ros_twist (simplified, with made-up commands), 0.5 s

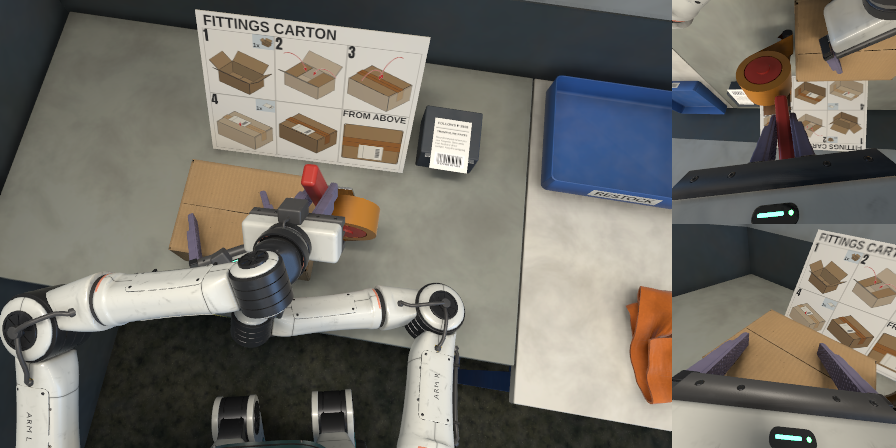R 555 38 120, 85 24 -48, 27 -96 0, 128. L 529 -140 270, 66 -28 -69, 22 96 -17, 22. Base. Camera 268 -148 995, 27 -1 -96, -6 -100 0

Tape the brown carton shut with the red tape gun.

right_twist: {linear: {x: 0.000, y: 0.000, z: 0.000}, angular: {x: 0.00, y: 0.00, z: 0.00}}
right_gripper: {position: 0.128}
left_twist: {linear: {x: 0.008, y: 0.030, z: 0.027}, angular: {x: 0.00, y: 0.00, z: 0.00}}
left_gripper: {position: 0.000}
cmd_vel: {linear: {x: 0.000, y: 0.000}, angular: {z: 0.000}}
